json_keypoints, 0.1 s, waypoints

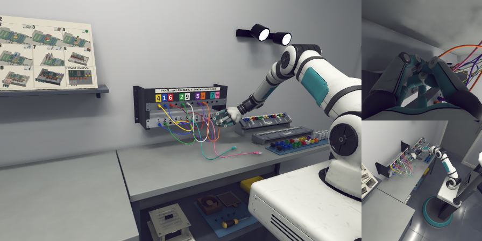R 775 -127 983, 45 65 -61, -18 73 65, 11, tips 0 -1 136, -15 4 114, 8 15 140, -12 20 144, 21 7 89. Base. Camera -106 509 1308, 88 -40 -27, -41 -91 2
{"arm": {"points": [721.3, -205.6, 1055.9, 778.2, -138.8, 972.6, 772.5, -115.8, 993.1], "thumb": [0.0, -1.2, 136.3], "index": [-14.9, 4.4, 113.8], "middle": [7.8, 14.7, 140.1], "ring": [-11.9, 19.9, 144.3], "little": [21.1, 7.2, 89.1]}, "base": [0.0, 0.0, 0.000]}

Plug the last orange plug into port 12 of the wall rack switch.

{"arm": {"points": [717.4, -206.1, 1053.4, 773.0, -138.4, 970.1, 768.0, -116.9, 989.4], "thumb": [0.0, 12.3, 123.3], "index": [-19.2, 5.8, 106.6], "middle": [6.7, 2.1, 133.4], "ring": [-12.2, 15.6, 143.0], "little": [20.3, 6.3, 93.0]}, "base": [0.1, -0.1, 0.000]}
